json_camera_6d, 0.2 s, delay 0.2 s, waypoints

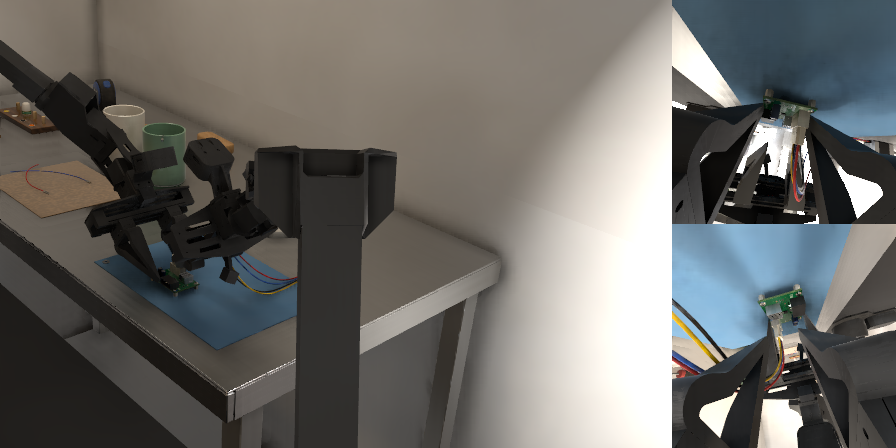R -194 42 1009, -62 34 71, -68 22 -70, 29. L -226 60 1039, 48 86 -21, 71 -23 67, 39. Camera 520, 9 -91 -41
{"right": {"position": [-0.194, 0.042, 1.009], "rotation": [0.394, 0.914, -0.097, -0.682, 0.220, -0.698], "gripper": 0.029}, "left": {"position": [-0.226, 0.060, 1.039], "rotation": [-0.520, 0.463, 0.717, 0.710, -0.233, 0.665], "gripper": 0.039}}

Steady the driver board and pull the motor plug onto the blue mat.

{"right": {"position": [-0.193, 0.042, 1.015], "rotation": [0.394, 0.914, -0.097, -0.682, 0.220, -0.698], "gripper": 0.029}, "left": {"position": [-0.227, 0.060, 1.039], "rotation": [-0.518, 0.465, 0.718, 0.713, -0.229, 0.663], "gripper": 0.034}}
